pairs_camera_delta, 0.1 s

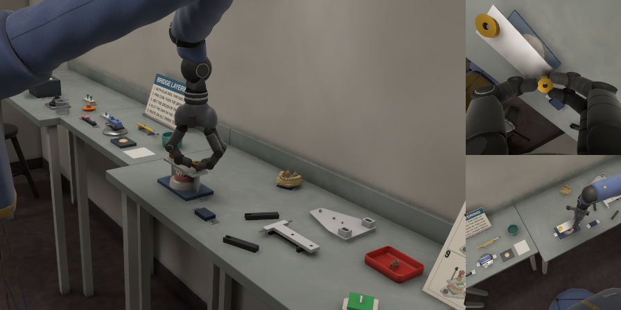R -99 31 1402, -3 94 34, 98 9 -15, 17, tips 0 -20 158, 15 20 160, -15 19 160. Camera 1413, 4 -94 -34

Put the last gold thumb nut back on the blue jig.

position x=+0 y=+4 z=+2 grip=-14 thumb thumb_x=+0 thumb_y=+5 thumb_z=-1 index index_x=+0 index_y=-5 index_z=-2 middle middle_x=+0 middle_y=-5 middle_z=-2
